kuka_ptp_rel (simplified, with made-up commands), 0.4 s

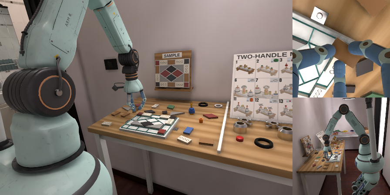R joints -3 19 121 0 30 5, 395 21 58, 2 0 -100, 100 -3 2, 21, tips 0 -18 144, 19 9 146, -16 6 145. Torso joints 275. Base. Camera -230 -426 348, 81 49 -30, 49 -87 -11

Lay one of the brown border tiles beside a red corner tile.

PTP_REL {A1 1.39, A2 -1.08, A3 5.65, A4 0.64, A5 -4.54, A6 1.69}
GRIP(7.0)
SET_thumb({thumb_x 0.0, thumb_y -1.8, thumb_z -0.1})
SET_index({index_x 2.9, index_y 1.6, index_z 0.8})
SET_middle({middle_x -2.6, middle_y 1.5, middle_z 1.5})
